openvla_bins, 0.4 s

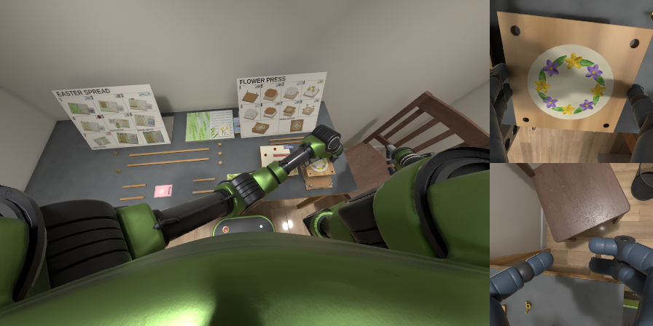R 624 -1 701, 39 11 91, 21 96 -21, 34, tips 0 -26 130, 12 25 130, -12 24 130. L 353 -4 781, 0 41 91, 99 -9 4, 125, tips 0 71 145, 12 -71 146, -12 -72 146. Base. Camera 781, 0 -41 -91

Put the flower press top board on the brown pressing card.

128 128 128 128 128 128 69 128 128 128 128 128 128 128 128 128 128 136 125 128 128 128 223 128 128 128 128 128 128 128 128 128 128 128 128
